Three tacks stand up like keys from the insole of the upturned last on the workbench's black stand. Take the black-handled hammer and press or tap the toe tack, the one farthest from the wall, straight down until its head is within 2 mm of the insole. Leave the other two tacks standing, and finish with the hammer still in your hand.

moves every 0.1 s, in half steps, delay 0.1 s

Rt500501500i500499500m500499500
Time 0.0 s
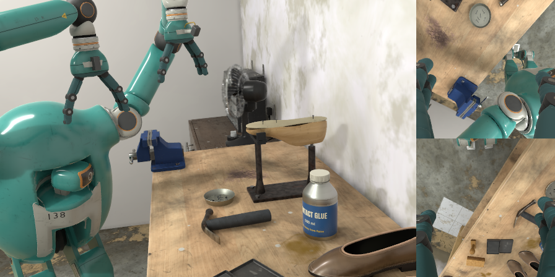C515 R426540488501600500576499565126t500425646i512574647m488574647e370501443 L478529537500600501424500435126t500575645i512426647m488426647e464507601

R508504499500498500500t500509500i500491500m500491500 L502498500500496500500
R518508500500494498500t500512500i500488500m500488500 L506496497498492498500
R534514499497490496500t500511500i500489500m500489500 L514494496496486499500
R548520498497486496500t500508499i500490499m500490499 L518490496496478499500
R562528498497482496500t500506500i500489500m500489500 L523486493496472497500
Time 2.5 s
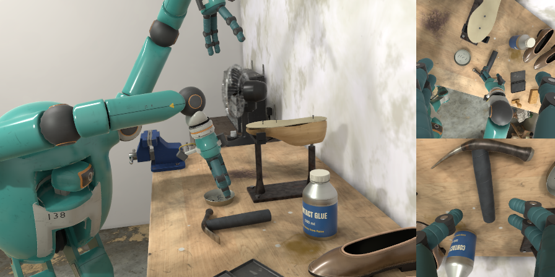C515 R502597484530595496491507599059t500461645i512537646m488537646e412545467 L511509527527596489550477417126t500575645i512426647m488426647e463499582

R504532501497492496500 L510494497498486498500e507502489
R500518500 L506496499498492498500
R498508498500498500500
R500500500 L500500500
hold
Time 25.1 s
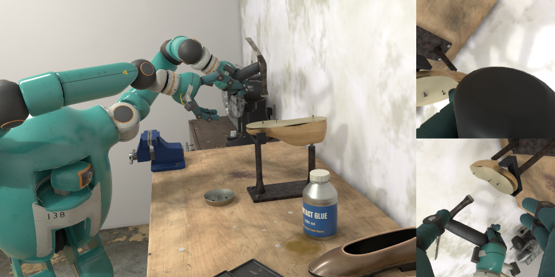C515 R504543510582539541447579531092t500445645i512554647m488554647e396525444 L526562558571562533541425552000t500477603i512531564m488531565e467518611

L510452486485500494500e493502509
L525338460449496481500e484504518
L500476500496498499500e500502502
L473644538547504522500
L487586520528502512500
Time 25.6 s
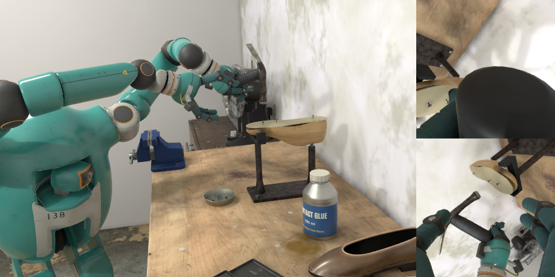C515 R505543510582540541447579531092t500445645i512554647m488554647e396525444 L525565559570562535543424549000t500477603i512531564m488531565e468518611

L508446487483498494500
L508426485479498493500
hold
hold
hold
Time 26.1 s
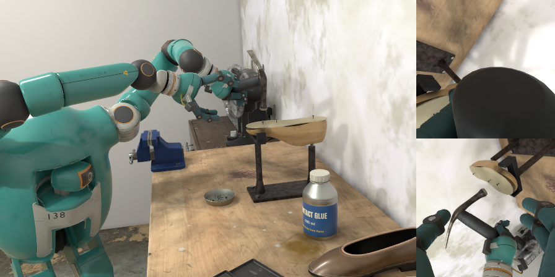C515 R505543510582540541447579531092t500445645i512554647m488554647e396525444 L527558557572563530540427556000t500477603i512531564m488531565e466518612

L500496500498500500500
L498496500
L501482494492500497500
L506458487481498493500
L511434480472496490500
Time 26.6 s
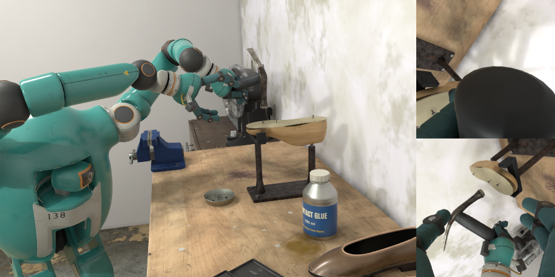C515 R505543510582540541447579531092t500445645i512554647m488554647e396525444 L528554556573563527538430560000t500477603i512531564m488531565e466518613

L511426478468496488500
L496514501498500500500
L471660540549504522500
L470672544556504523500
L503480495494500497500
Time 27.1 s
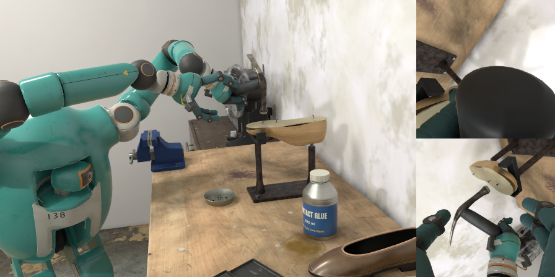C515 R505544510582540541447579531092t500445645i512554647m488554647e396526444 L525568559571562535541424551000t500477604i512531564m488531565e468518611

L527338460447496481500e482502519
L507452491487498496500e499504506
L471654540552504523500e531506478
L483604526534504516500
L520390471464498485500
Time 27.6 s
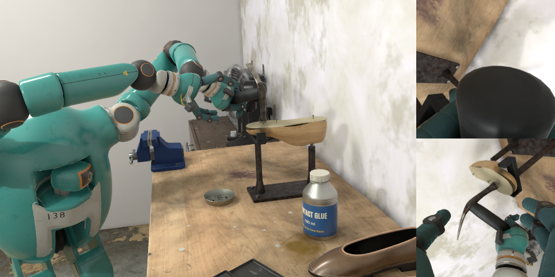C515 R505544510582540541447579531092t500445645i512554647m488554647e396525444 L525568559571562534542425551000t500477604i512531564m488531565e467518612

L522360467455496484500
L488538514515500508500
L471664542556504523500
L499526506508502503500
L527338458447496479500e479502521
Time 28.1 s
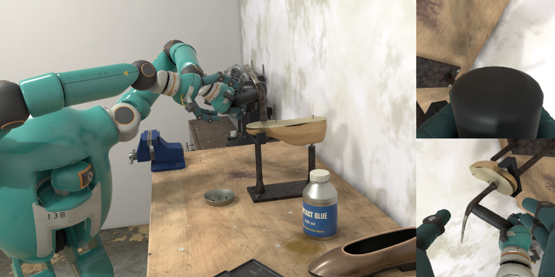C515 R506544510582540541446579531092t500445645i512554647m488554647e396525444 L526566559571563532541426554000t500477604i512531564m488531565e466518612

L510414483474498489500e495508511
L472626534543502520500e528506482
L478634533545504520500
L514436484479498491500
L525344464451496480500
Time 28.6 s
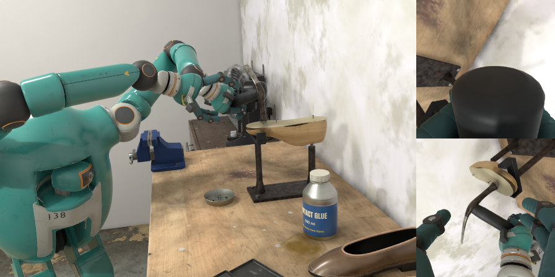C515 R506544509582540541446579531092t500445645i512554647m488554647e396526444 L527562557572563530539428558000t500477604i512531564m488531565e466518613

L496490503500500500500
L469664542554504525500
L490568515522502511500
L527358462453498480500e482502519
L517384474466498486500
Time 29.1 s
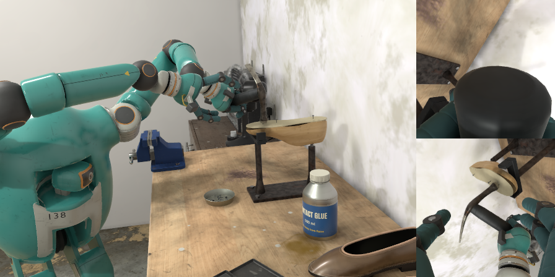C515 R505544510582540541447579531092t500445645i512554647m488554647e396525444 L528556556574562526536431562000t500477604i512531564m488531565e466518613

L479582525530502514500
L473656540551504521500
L507480495494500497500
L527336460447496481500
L505450491485498496500
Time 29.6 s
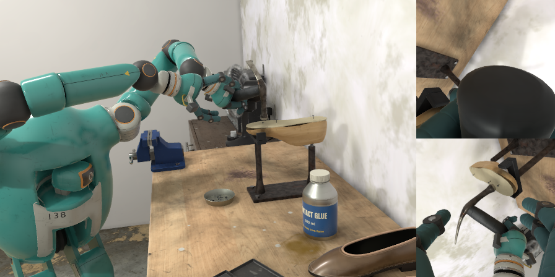C515 R505543510582540541447579531092t500445645i512554647m488554647e396525444 L528552555575562524535432564000t500477604i512531563m488531565e465518614

L469652541552502523500
L483604524534502514500
L522390471464498485500e482504517
L522356467455498484500
L488528514513502506500
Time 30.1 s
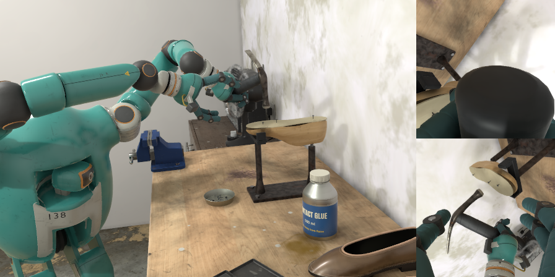C515 R505543510582540541447579531092t500445645i512554647m488554647e396526444 L528551555575563523535433566000t500477604i512531563m488531565e465518614

L469668542558504522500
L495542509513500506500
L527344460449496481500
L515394478468498488500
L477598527534502516500
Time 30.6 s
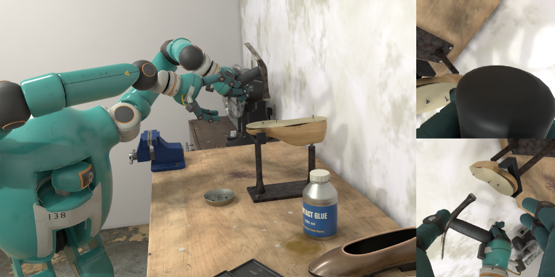C515 R505543510582539541447579530092t500445645i512554647m488554647e396525444 L528551555575562523535433565000t500477604i512531563m488531565e464518614

L475658538551504521500e533508477
L507478493492500497500e497504506
L527336460447496481500e479502521
L505446491487498494500e495500505
L471650538551504521500
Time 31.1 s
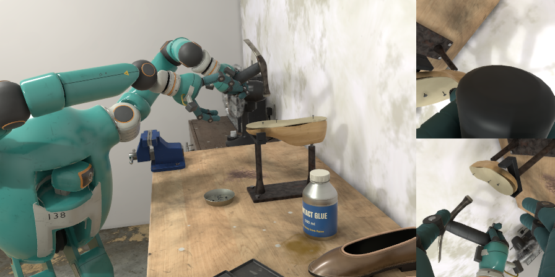C515 R504543510582539541447579531092t500445645i512554647m488554647e396525444 L527553556574563525536432564000t500477604i512531563m488531565e465518614

L482616529539504517500
L517406477470498488500
L523348465453496482500
L493508507506500503500
L469670542556504525500
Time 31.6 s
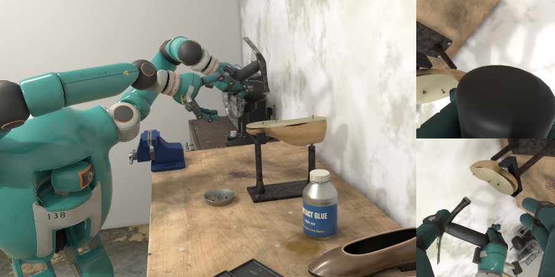C515 R504543510582539541447579531092t500445645i512554647m488554647e396525444 L527556557573562527537430561000t500477604i512531563m488531565e465518613

L492564515519502509500
L527356462451498480500e479502521
L517386476466498486500e490506515
L477588527532502516500e520504487
L476638533545502520500e521500479
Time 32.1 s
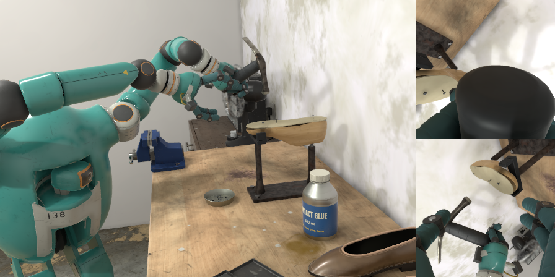C515 R504543510582539541447579531092t500445645i512554647m488554647e395525444 L526562558572563530540428557000t500477604i512531563m488531565e467518613

L502502500500500500500e494498501
L510422485477498491500
L507442491
L501484496496500499500
hold
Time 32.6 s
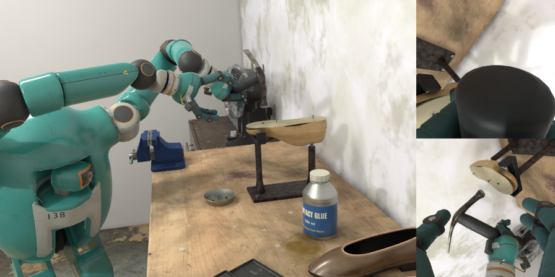C515 R505543510582540541447579531092t500445645i512554647m488554647e396525444 L526559557573563528538429559000t500477604i512531563m488531565e465518613

hold
L499480496494500499500
L504454487486498498500
L509434481481498494500
L511426478479498495500
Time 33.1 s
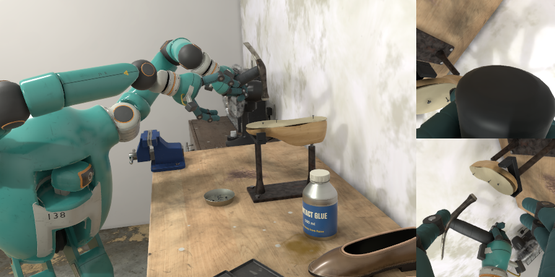C515 R505543510582540541447579531092t500445645i512554647m488554647e396525444 L528551555574563524536433565000t500477604i512531563m488531565e466518613

L494512503505500505500
L471652538550502524500
L466680547560504526500
L498504500500500502500
L529338458447498481500e479500521
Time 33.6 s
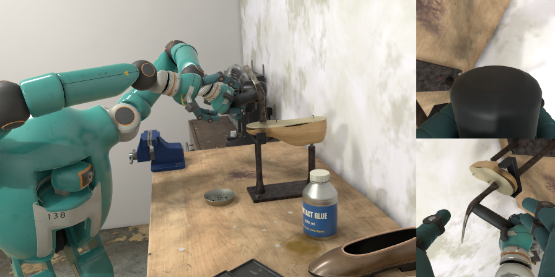C515 R505544510582540541447579531092t500445645i512554647m488554647e396526444 L524566559569564534542427553000t500477604i512531562m488531565e468518611

L516416482477498491500
L474620534541502521500
L473648538549502522500
L509458489487500494500
L529338460449498481500
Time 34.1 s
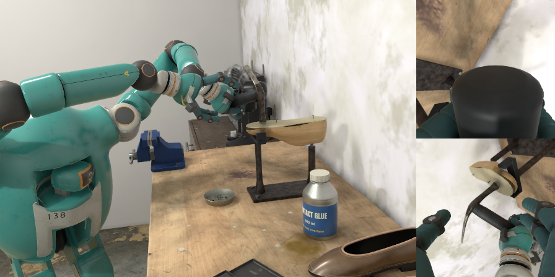C515 R505544510582540541447579531092t500445645i512554647m488554647e396526444 L525564558569565533542428555000t500477604i512531562m488531565e467518612

L507448491487500494500
L471646538549502522500
L478630533543502518500
L514432482479500491500e487502512
L527340462449498481500
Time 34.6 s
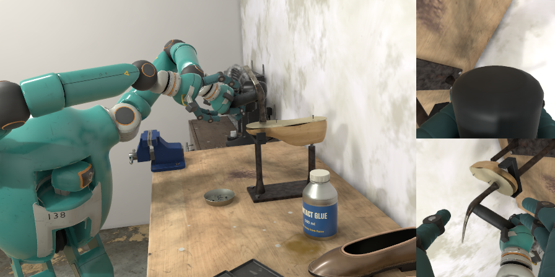C515 R505544510582540541447579531092t500445645i512554647m488554647e396526444 L525563558570564532541428556000t500477604i512531562m488531565e467518612

L503466496494498499500
L469654541556502525500
L479614527539502517500
L517410477470498488500
L527344464451498482500
